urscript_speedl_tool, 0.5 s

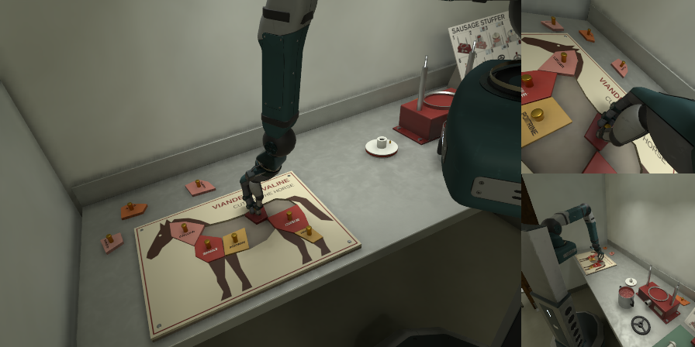R -99 601 702, -3 97 -25, -61 18 77, 5, tips 15 35 125, 23 51 125, 6 58 125. Base. Camera 637, -8 57 82, 99 14 0

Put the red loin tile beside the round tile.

speedl(in_tool([0.001, 0.000, -0.008, 0.00, 0.00, 0.00]), a=5)
rq_move(235)
set_thumb([0.003, -0.013, 0.002])
set_index([0.000, 0.004, 0.000])
set_middle([0.000, 0.008, 0.001])
set_base([0.000, 0.000, 0.000])
